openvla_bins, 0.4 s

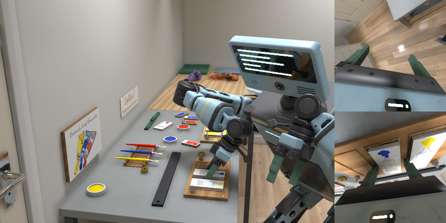R 158 228 1319, -47 80 36, -22 29 -93, 70. L 318 186 961, -34 94 9, 72 20 66, 110. Base. Camera 644, -1 -95 -30

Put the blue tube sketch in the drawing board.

128 127 129 128 126 128 138 128 128 128 128 128 128 255 128 128 128
